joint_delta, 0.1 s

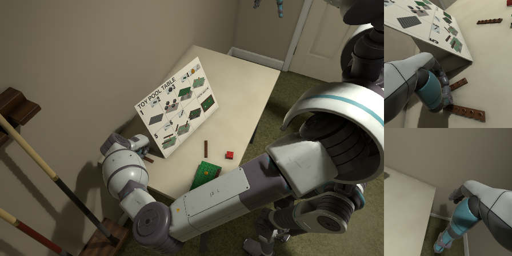R joints 16 73 12 109 68 -72 15, 604 -573 1112, 0 0 -100, 100 0 0, 119, tips 21 -14 152, 30 130 154, 6 130 155. L joints 57 52 -62 78 101 -54 -70, 668 316 750, 1 0 -100, -24 97 0, 0, tips 24 -46 133, 27 -68 135, 8 -54 92. Torso joints 532. Camera 47 690 1866, 39 -46 -80, -77 -64 0

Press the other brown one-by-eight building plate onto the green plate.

Rt500500500i500500500 L500500500500500500500506t500507500i499491501m500500501
